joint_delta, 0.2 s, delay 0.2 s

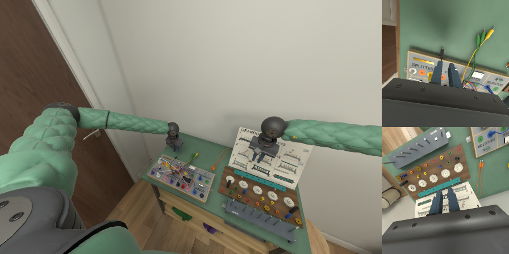R joints 95 45 -107 123 -95 76 -89, 631 -133 296, 1 0 -100, 23 97 0, 14. L joints 77 61 -106 109 73 -64 -127, 676 354 108, 3 -3 -100, 1 -100 3, 16. Torso joints 896. Camera 146 33 826, 72 28 -63, 36 -93 0

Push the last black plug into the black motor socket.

R500500500500500500501500 L479481491478468514476500
